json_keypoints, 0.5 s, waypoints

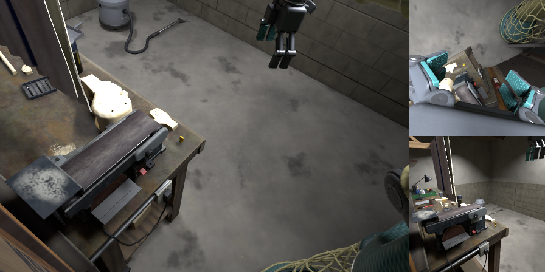R 427 -597 1408, 0 0 -100, 0 100 0, 112. Camera 769 1 1839, -20 -58 -79, -98 15 14
{"arm": {"points": [427.3, -597.0, 1527.8, 427.5, -663.0, 1407.8, 427.3, -531.0, 1407.8]}}

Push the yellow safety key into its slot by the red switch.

{"arm": {"points": [437.8, -603.1, 1513.8, 441.7, -665.8, 1392.1, 436.6, -534.0, 1395.6]}}
